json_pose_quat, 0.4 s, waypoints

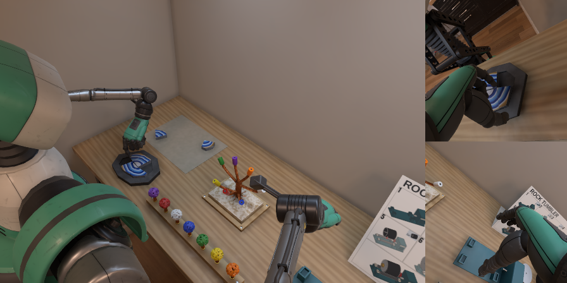R 417 -397 1042, 0 0 -100, 100 0 0, 96, tips 15 -12 123, 21 106 124, 4 106 125, -13 107 122, -28 104 102. L 424 326 840, 5 2 -100, 98 20 6, 39, tips 14 -9 124, 15 -84 125, 7 -44 67, -10 -42 58, -22 -41 52. Base. Camera -23 -545 1678, 53 53 -66, 70 -71 -1
{"right": {"position": [0.417, -0.397, 1.042], "rotation": [0.000, -0.707, -0.707, 0.000], "gripper": 0.096, "thumb": [0.015, -0.012, 0.123], "index": [0.021, 0.106, 0.124], "middle": [0.004, 0.106, 0.125], "ring": [-0.013, 0.107, 0.122], "little": [-0.028, 0.104, 0.102]}, "left": {"position": [0.424, 0.326, 0.840], "rotation": [0.014, 0.634, 0.773, 0.026], "gripper": 0.039, "thumb": [0.014, -0.009, 0.124], "index": [0.015, -0.084, 0.125], "middle": [0.007, -0.044, 0.067], "ring": [-0.010, -0.042, 0.058], "little": [-0.022, -0.041, 0.052]}, "base": [0.000, 0.000, 0.000]}

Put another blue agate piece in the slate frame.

{"left": {"position": [0.470, 0.340, 0.846], "rotation": [-0.002, 0.327, 0.945, 0.019], "gripper": 0.041, "thumb": [0.015, -0.008, 0.124], "index": [0.015, -0.085, 0.125], "middle": [0.007, -0.044, 0.074], "ring": [-0.010, -0.040, 0.065], "little": [-0.021, -0.040, 0.060]}}
